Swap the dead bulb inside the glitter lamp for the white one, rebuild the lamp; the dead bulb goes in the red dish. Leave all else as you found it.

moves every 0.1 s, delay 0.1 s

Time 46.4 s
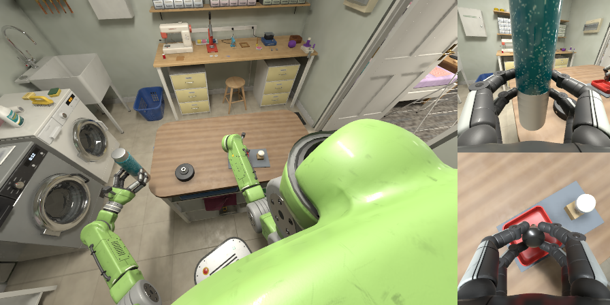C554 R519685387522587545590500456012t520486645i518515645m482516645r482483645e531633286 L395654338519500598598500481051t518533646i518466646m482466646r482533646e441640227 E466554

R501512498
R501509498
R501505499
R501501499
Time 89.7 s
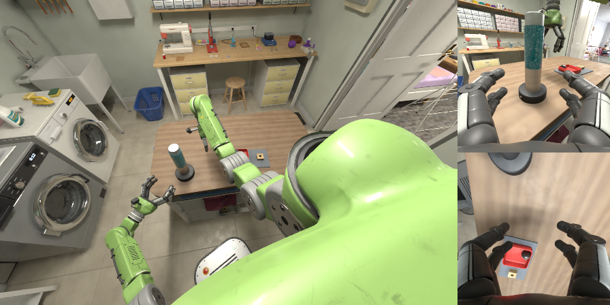C554 R471664389500600500464500593077t519453646i518546647m482546647r482453646e508619323 L421672330545500589589500455095t518555646i518444647m482444647r482556647e445643225 E466554

hold
hold
hold
hold
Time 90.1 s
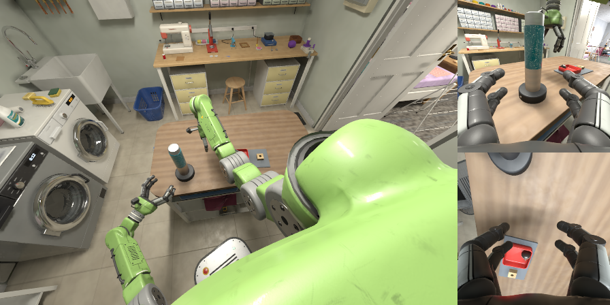C554 R471664389500600500464500593077t519453646i518546647m482546647r482453646e508619323 L421672330545500589589500455095t518555646i518444647m482444647r482556647e445643225 E466554

done
